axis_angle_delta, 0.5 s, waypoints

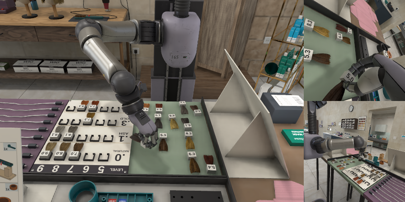R 552 -140 934, -8 -8 -99, 67 73 -11, 19, tips 13 23 104, 19 54 105, 5 54 105, -8 35 50. Base. Camera 1037 -125 1433, -82 0 -58, -1 100 1

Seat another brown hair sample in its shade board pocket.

position: 2.0 -12.7 -1.7; rotation: 0.00 -0.01 -1.00 44.4; gripper: 0.4; thumb: 0.0 0.5 -0.1; index: 0.0 -0.3 -0.1; middle: 0.0 -0.2 -0.1; ring: 0.0 0.0 0.0
base: 0.0 0.0 0.0
